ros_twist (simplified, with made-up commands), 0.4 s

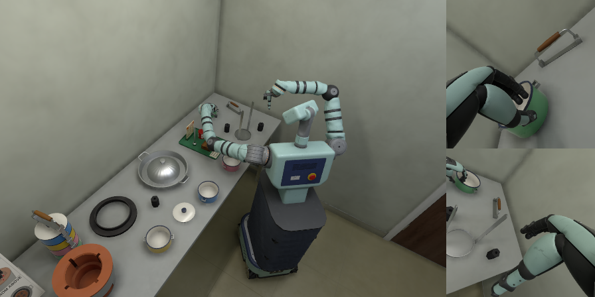R 458 88 358, 0 0 -100, 100 0 0, 81, tips 13 -10 103, 18 89 104, 3 90 105. L 726 381 85, 31 -15 -94, -85 40 -34, 21, tips 13 -22 105, 18 -56 106, 4 -56 105. Base. Camera -828 649 1312, 68 -17 -71, -15 -98 8

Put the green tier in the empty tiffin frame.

right_twist: {linear: {x: 0.000, y: 0.000, z: 0.000}, angular: {x: 0.00, y: 0.00, z: 0.00}}
right_gripper: {position: 0.081}
right_thumb: {thumb_x: 0.000, thumb_y: 0.000, thumb_z: 0.000}
right_index: {index_x: 0.000, index_y: 0.000, index_z: 0.000}
right_middle: {middle_x: 0.000, middle_y: 0.000, middle_z: 0.000}
left_twist: {linear: {x: 0.024, y: 0.021, z: 0.000}, angular: {x: 0.00, y: 0.00, z: 0.00}}
left_gripper: {position: 0.005}
left_thumb: {thumb_x: 0.002, thumb_y: -0.032, thumb_z: -0.010}
left_index: {index_x: 0.000, index_y: 0.021, index_z: -0.008}
left_middle: {middle_x: 0.000, middle_y: 0.013, middle_z: -0.005}
cmd_vel: {linear: {x: 0.000, y: 0.000}, angular: {z: 0.000}}
